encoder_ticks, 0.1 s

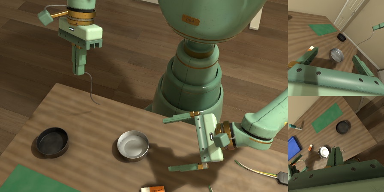R joints 46 24 -38 109 81 -130 106, 517 -148 1036, 41 8 -91, -19 -97 -17, 2. L joints 24 31 -30 83 111 -51 146, 527 132 921, 44 -82 -37, -75 -56 36, 110. Torso joints 405. Camera 871 253 1560, -54 -32 -78, -51 86 0
2575,2316,1614,3287,2968,570,3250,2,2319,2399,1710,2991,3309,1467,3705,110,405

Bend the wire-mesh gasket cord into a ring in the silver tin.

2636,2235,1569,3218,2959,548,3294,0,2323,2378,1716,2953,3320,1465,3676,97,405
